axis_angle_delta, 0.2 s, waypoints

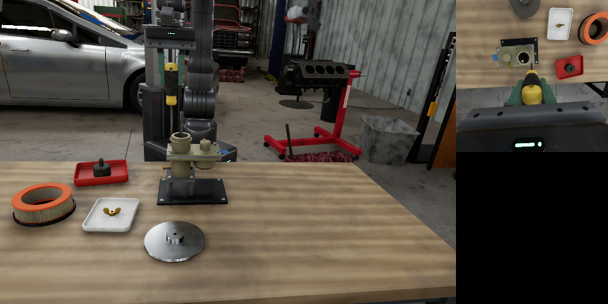R 278 -332 297, 0 0 -100, -66 -75 0, 32. Base. Camera 863 -846 439, -56 73 -39, 77 63 7

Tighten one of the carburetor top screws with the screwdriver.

position: -0.1 -0.1 -0.5; rotation: 0.00 0.00 1.00 10.2; gripper: 2.2
base: 0.0 0.0 0.0
